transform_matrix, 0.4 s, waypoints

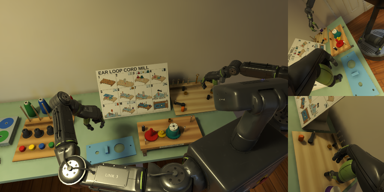R 499 -371 879, 0 0 -100, 93 38 0, 30, tips 15 24 124, 24 69 125, 6 69 125, -10 40 66, -21 39 59. L 488 337 977, -1 0 -100, 19 98 0, 15, tips 15 -26 124, 15 -68 126, 6 -44 74, -10 -40 66, -21 -39 59. Base. Camera -144 405 1770, 63 -32 -71, -48 -88 -3
right matrix: -0.379 0.925 -0.001 0.499 0.925 0.379 0.002 -0.371 0.002 -0.001 -1.000 0.879; gripper: 0.030; thumb: 0.015 0.024 0.124; index: 0.024 0.069 0.125; middle: 0.006 0.069 0.125; ring: -0.010 0.040 0.066; little: -0.021 0.039 0.059
left matrix: -0.981 0.192 -0.011 0.488 0.192 0.981 0.001 0.337 0.011 -0.001 -1.000 0.977; gripper: 0.015; thumb: 0.015 -0.026 0.124; index: 0.015 -0.068 0.126; middle: 0.006 -0.044 0.074; ring: -0.010 -0.040 0.066; little: -0.021 -0.039 0.059
base: 0.000 0.000 0.000

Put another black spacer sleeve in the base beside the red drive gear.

right matrix: -0.323 0.946 -0.001 0.501 0.946 0.323 -0.005 -0.397 -0.004 -0.003 -1.000 0.823; little: -0.022 0.039 0.059
left matrix: -0.982 0.191 -0.009 0.488 0.191 0.982 0.002 0.338 0.009 0.000 -1.000 0.977; middle: 0.006 -0.044 0.073
